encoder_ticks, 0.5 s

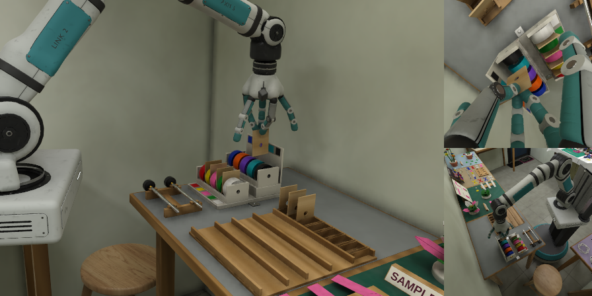R joints -23 28 83 5 64 -89, 616 259 183, 3 10 -99, -34 94 8, 1, tips 0 -8 147, 92 -30 144, 6 6 149, -6 7 147, -89 -29 145. Torso joints 593. Base. Camera 300 -808 448, 19 94 -28, 98 -18 4
1786,2370,2995,2107,2779,1038,1,0,-8,147,92,-30,144,6,6,149,-6,7,147,-89,-29,145,593,0,0,2048

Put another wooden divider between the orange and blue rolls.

1694,2402,2955,2102,2779,1133,0,0,2,142,90,-29,145,-2,-2,143,0,0,142,-89,-29,145,593,0,0,2048
